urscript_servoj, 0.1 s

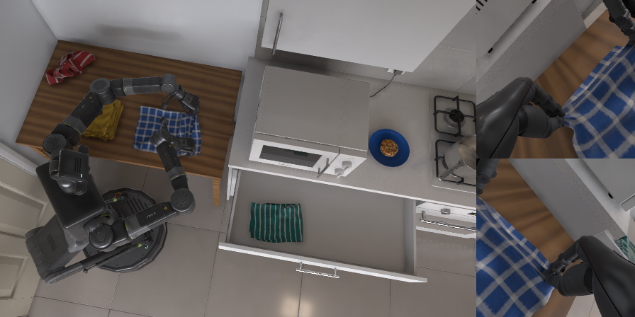R joints 100 10 -91 93 55 -98 104, 544 9 847, -2 1 -100, 92 -40 -2, 0, tips 18 42 124, 22 50 126, 9 52 127, -13 47 122, -27 49 109. L joints 92 35 -76 67 95 -62 -25, 661 168 847, 0 0 -100, -61 79 0, 0, tips 14 -41 124, 22 -53 126, 5 -52 125, -12 -47 121, -28 -49 110. Torso joints 179. Base. Camera 352 -601 2441, 22 26 -94, 84 -54 5
servoj([1.7436, 0.1824, -1.5891, 1.6254, 0.9637, -1.7175, 1.8097]) # right
rq_move(255) # right
set_thumb([0.018, 0.042, 0.124]) # right
set_index([0.022, 0.050, 0.126]) # right
set_middle([0.009, 0.052, 0.127]) # right
set_ring([-0.013, 0.047, 0.122]) # right
set_little([-0.027, 0.049, 0.109]) # right
servoj([1.5990, 0.6105, -1.3237, 1.1643, 1.6565, -1.0748, -0.4354]) # left
rq_move(255) # left
set_thumb([0.014, -0.041, 0.124]) # left
set_index([0.022, -0.053, 0.126]) # left
set_middle([0.005, -0.052, 0.125]) # left
set_ring([-0.012, -0.047, 0.121]) # left
set_little([-0.028, -0.049, 0.110]) # left
set_torso([0.179])
set_base([0.000, 0.000, 0.0000])

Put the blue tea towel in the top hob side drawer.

servoj([1.7524, 0.1794, -1.5785, 1.6224, 0.9724, -1.7279, 1.8031]) # right
set_thumb([0.020, 0.079, 0.104]) # right
set_index([0.018, 0.030, 0.115]) # right
set_middle([0.005, 0.038, 0.119]) # right
set_ring([-0.012, 0.048, 0.122]) # right
servoj([1.6083, 0.6136, -1.3193, 1.1686, 1.6582, -1.0873, -0.4306]) # left
set_thumb([0.021, -0.079, 0.103]) # left
set_index([0.019, -0.029, 0.115]) # left
set_middle([0.005, -0.040, 0.120]) # left
